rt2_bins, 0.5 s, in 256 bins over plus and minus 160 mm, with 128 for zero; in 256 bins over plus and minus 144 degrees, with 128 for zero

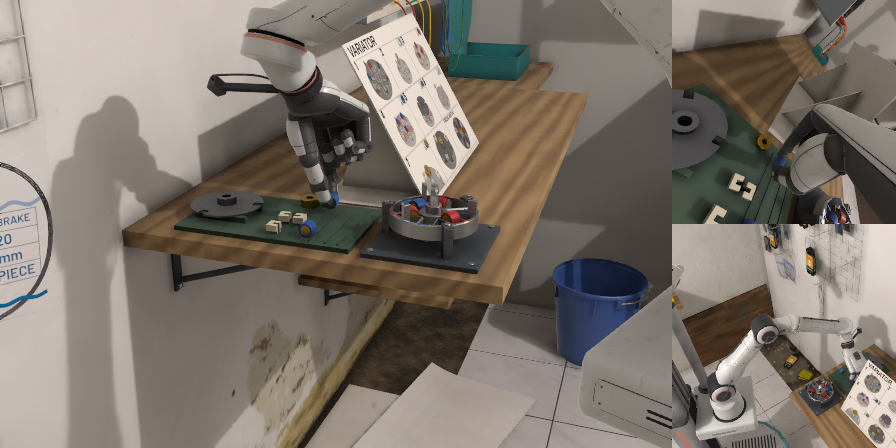R 714 14 47, -16 -7 -98, 42 -91 0, 3, tips 21 47 176, 23 81 178, 9 61 100, -14 57 89, -30 57 80. Base. Camera -137 880 473, 65 -67 -37, -72 -69 -1

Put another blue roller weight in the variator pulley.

0 85 129 165 130 124 147 255 128 128 128 128 127 128 128 128 123 128 129 123 127 130 124 128 128 128
